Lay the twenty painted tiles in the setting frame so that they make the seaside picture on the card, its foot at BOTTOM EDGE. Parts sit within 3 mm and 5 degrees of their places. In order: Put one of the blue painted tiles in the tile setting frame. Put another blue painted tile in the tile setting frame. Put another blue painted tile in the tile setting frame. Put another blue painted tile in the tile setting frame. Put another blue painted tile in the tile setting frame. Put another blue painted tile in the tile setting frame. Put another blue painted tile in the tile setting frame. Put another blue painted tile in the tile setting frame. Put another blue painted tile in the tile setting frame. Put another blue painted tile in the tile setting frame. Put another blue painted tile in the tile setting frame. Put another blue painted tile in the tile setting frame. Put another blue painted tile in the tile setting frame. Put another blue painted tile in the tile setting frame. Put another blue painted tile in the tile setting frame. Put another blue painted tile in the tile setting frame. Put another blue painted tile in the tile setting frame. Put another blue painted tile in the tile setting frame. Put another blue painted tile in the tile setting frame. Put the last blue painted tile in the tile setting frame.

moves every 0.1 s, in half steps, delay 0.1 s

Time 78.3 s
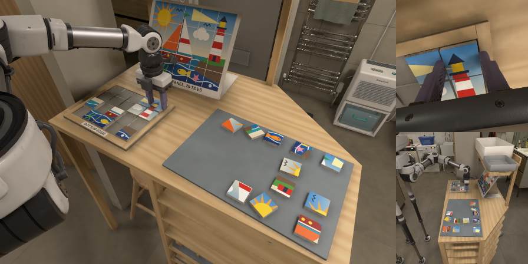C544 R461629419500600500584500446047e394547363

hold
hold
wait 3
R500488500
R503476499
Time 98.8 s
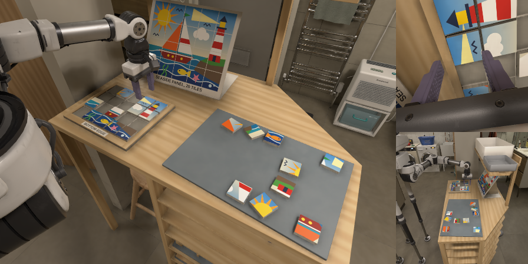C544 R456622425499600501444500417054e393551364

R621496435498502499500
R620498437
R620498437
R618498436501502498500
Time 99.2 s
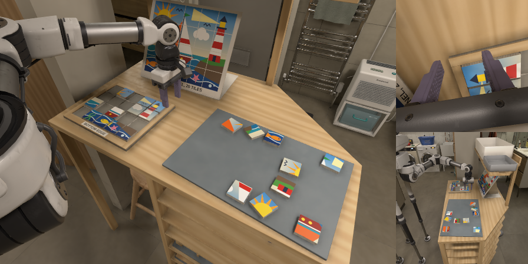C544 R480621412499600500444500417054e404551370

R618498436
R618498436500502500500
R620498437498502499500
R620500437
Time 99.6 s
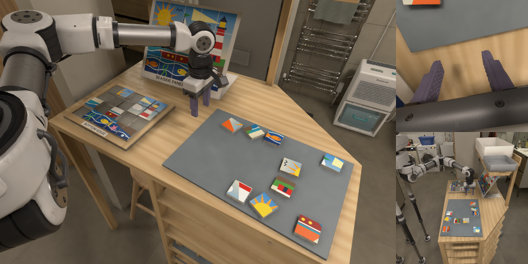C544 R504621400499600501442500418054e421550375

R620500439500502500500
R620502439500504500500
R618502436
R618502436
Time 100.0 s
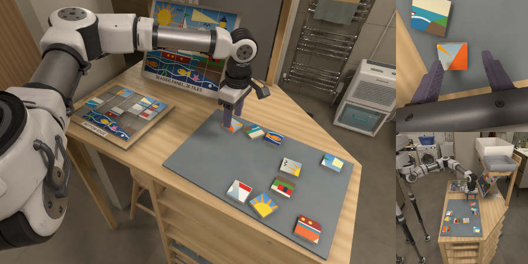C544 R528621388499600500441500419054e443551378

R618502436501502498500
R620504439
R620504439
R620504439500502500500
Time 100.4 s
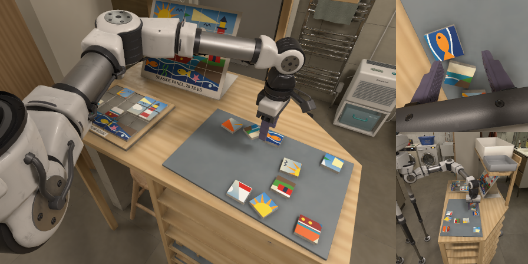C544 R552622375500600500440500420054e466553374

R618504436
R618506438
R607506445501502498500
R592508453
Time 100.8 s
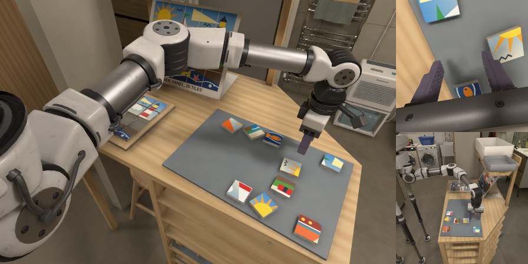C544 R576623362499600500439499420054e489555364

R564508468
R539508481
R517506493
hold
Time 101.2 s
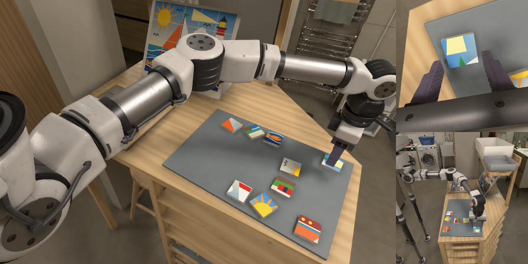C544 R587624356499600500439499421054e498557358

hold
hold
R500510500500502500500
R500520500
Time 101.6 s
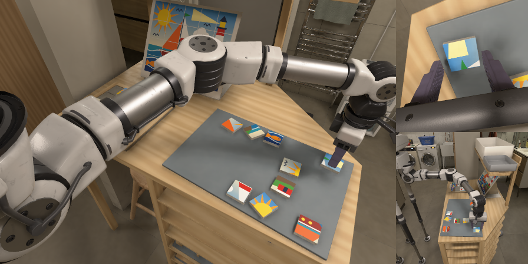C544 R588625356500600500438500421054e498558358

R498526499
R499524502
R499516502
R500510500
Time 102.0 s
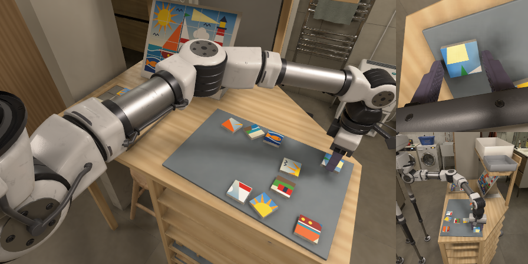C544 R588629356500600500438500421054e499560358

hold
hold
R500500500500500500490
hold
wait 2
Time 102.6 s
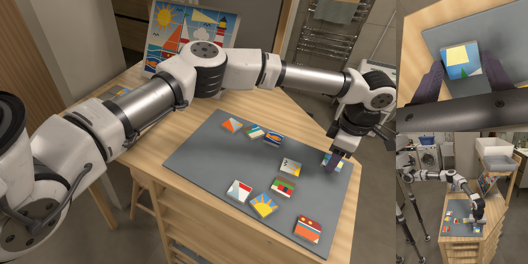C544 R588630356500600500438500421054e499560358

hold
R500500500500500500495
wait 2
R500486500
R497474501
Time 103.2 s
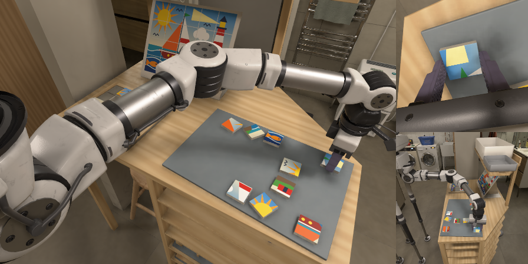C544 R588629356500600500438500422047e499560358

R482472509
R460480521
R427486538
R402488551500498500500
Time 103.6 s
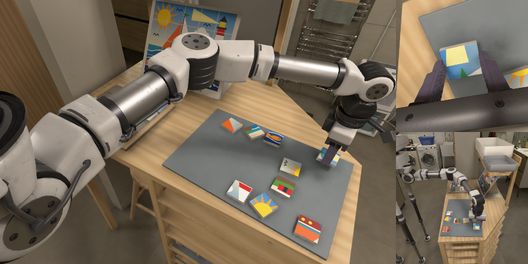C544 R580625360500600500438500422047e491557363

R385492559
R380492561
R378494563499498502500
R378494563499496502500
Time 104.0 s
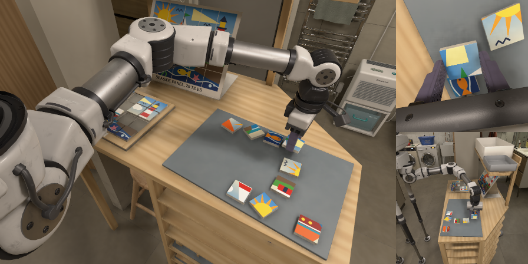C544 R557623372500600501439501421047e468553374

R380496563e379500525
R380496563498498499500e380500517
R380498563498498499500
R380498563500496500500
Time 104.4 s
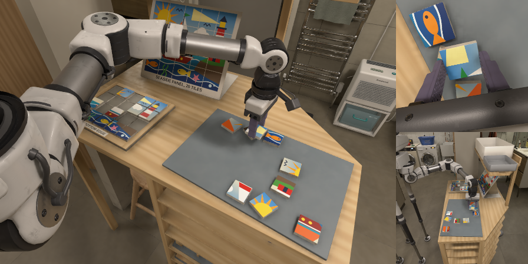C544 R533623385501600500441500420047e444552378

R380498563
R380500563499498502500
R380500563499498502500
R380500563
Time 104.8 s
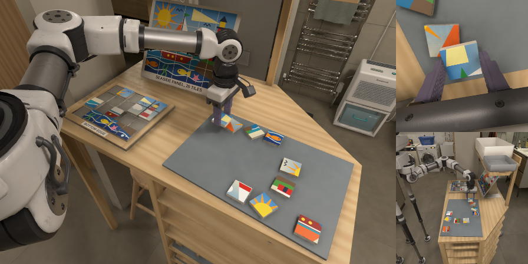C544 R509622397500600500442500419047e422551376

R380500561500498500500
R380502563500496500500
R380502563
R380504563
